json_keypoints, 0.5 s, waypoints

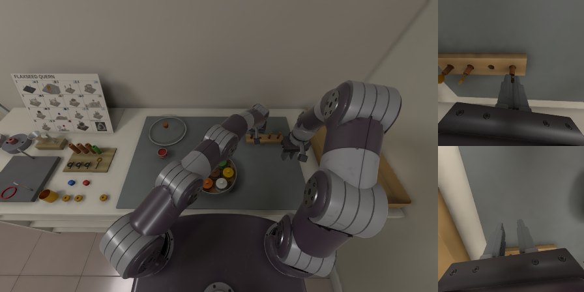R 414 -301 135, 1 0 -100, -8 100 0, 26. L 596 -179 78, 34 -8 -94, 22 98 0, 4. Base. Head 0 55. Camera 15 -2 786, 57 0 -82, 0 -100 0
{"right": {"points": [413.2, -301.3, 254.6, 415.7, -324.0, 134.6, 412.1, -278.2, 134.6]}, "left": {"points": [555.3, -169.9, 191.0, 598.3, -167.3, 78.3, 593.0, -190.8, 78.4]}, "base": [0.0, 0.0, 0.000], "head": [0.000, 0.959]}

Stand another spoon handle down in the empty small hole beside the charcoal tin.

{"right": {"points": [458.0, -307.2, 249.8, 465.0, -329.2, 129.8, 456.0, -284.1, 129.8]}, "left": {"points": [547.6, -162.9, 233.1, 590.5, -157.9, 120.5, 585.8, -183.1, 120.5]}, "base": [-0.1, 0.0, 0.000]}
